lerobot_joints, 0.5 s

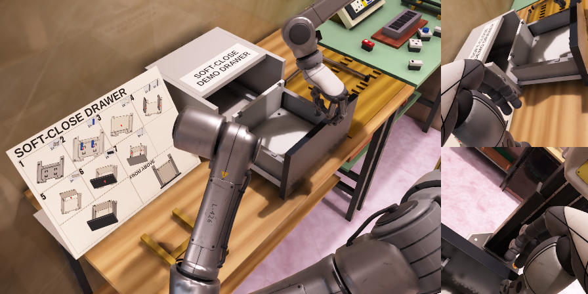R joints 100 53 -114 101 -44 79 45, 449 -160 211, 0 2 -100, -100 0 0, 25, tips 15 30 134, 25 71 135, 7 71 135, -11 43 71. L joints 32 46 -10 139 73 -97 12, 503 194 263, 0 0 -100, -56 83 0, 46, tips 13 -20 134, 25 -82 136, 6 -82 135, -11 -82 131. Torso joints 778. Base. Camera 66 668 976, 47 -52 -71, -74 -67 0
{"right_j1.pos": 100.4, "right_j2.pos": 53.5, "right_j3.pos": -114.4, "right_j4.pos": 101.1, "right_j5.pos": -43.8, "right_j6.pos": 78.5, "right_j7.pos": 44.8, "right_grip.pos": 24, "right_thumb_x.pos": 15.2, "right_thumb_y.pos": 30.2, "right_thumb_z.pos": 133.8, "right_index_x.pos": 25.2, "right_index_y.pos": 71.0, "right_index_z.pos": 135.0, "right_middle_x.pos": 7.0, "right_middle_y.pos": 71.2, "right_middle_z.pos": 135.3, "right_ring_x.pos": -10.8, "right_ring_y.pos": 43.5, "right_ring_z.pos": 71.5, "left_j1.pos": 32.0, "left_j2.pos": 45.6, "left_j3.pos": -10.1, "left_j4.pos": 139.3, "left_j5.pos": 73.4, "left_j6.pos": -97.0, "left_j7.pos": 12.1, "left_grip.pos": 44, "left_thumb_x.pos": 13.5, "left_thumb_y.pos": -19.7, "left_thumb_z.pos": 134.3, "left_index_x.pos": 24.7, "left_index_y.pos": -82.0, "left_index_z.pos": 135.6, "left_middle_x.pos": 6.3, "left_middle_y.pos": -82.0, "left_middle_z.pos": 135.3, "left_ring_x.pos": -11.2, "left_ring_y.pos": -82.4, "left_ring_z.pos": 131.3, "t1.pos": 777.9, "forward.pos": 0.0, "left.pos": 0.0, "turn_left.pos": 0.0}

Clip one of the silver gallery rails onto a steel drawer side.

{"right_j1.pos": 100.3, "right_j2.pos": 56.6, "right_j3.pos": -114.5, "right_j4.pos": 91.7, "right_j5.pos": -51.3, "right_j6.pos": 92.2, "right_j7.pos": 25.4, "right_grip.pos": 24, "right_thumb_x.pos": 15.5, "right_thumb_y.pos": 30.0, "right_thumb_z.pos": 133.8, "right_index_x.pos": 25.2, "right_index_y.pos": 71.1, "right_index_z.pos": 135.0, "right_middle_x.pos": 7.1, "right_middle_y.pos": 71.1, "right_middle_z.pos": 135.3, "right_ring_x.pos": -10.8, "right_ring_y.pos": 43.5, "right_ring_z.pos": 71.8, "left_j1.pos": 32.0, "left_j2.pos": 45.6, "left_j3.pos": -10.1, "left_j4.pos": 139.2, "left_j5.pos": 73.4, "left_j6.pos": -97.0, "left_j7.pos": 12.0, "left_grip.pos": 44, "left_thumb_x.pos": 13.8, "left_thumb_y.pos": -19.5, "left_thumb_z.pos": 134.3, "left_index_x.pos": 24.7, "left_index_y.pos": -82.4, "left_index_z.pos": 135.6, "left_middle_x.pos": 6.3, "left_middle_y.pos": -81.9, "left_middle_z.pos": 135.4, "left_ring_x.pos": -11.2, "left_ring_y.pos": -82.2, "left_ring_z.pos": 131.3, "t1.pos": 777.9, "forward.pos": 0.0, "left.pos": 0.1, "turn_left.pos": 0.0}
